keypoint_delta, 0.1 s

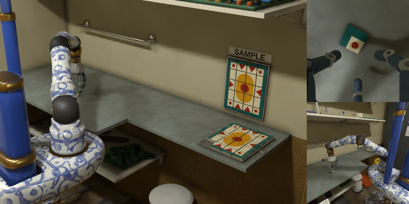R -407 783 2027, 2 100 -2, 100 -2 -2, 69, tips 0 -43 147, 37 21 146, -36 21 146. Base. Camera 838, 0 39 92, 100 -1 0

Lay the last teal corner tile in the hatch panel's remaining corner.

R479502518493500503502501507t500500500i500500500m500501500 B500500500
